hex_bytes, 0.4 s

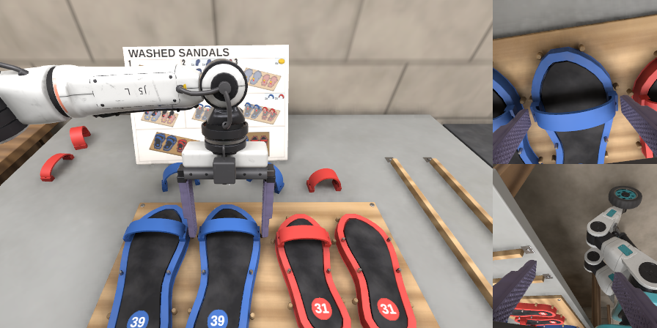R 566 335 -95, -57 79 23, -37 0 -93, 103. L -32 382 252, 0 97 -26, 100 0 0, 122. Base. Camera 437, 0 66 75, 100 0 0

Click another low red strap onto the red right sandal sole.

8008008008008008003137BD7255B08018428010B7800800800
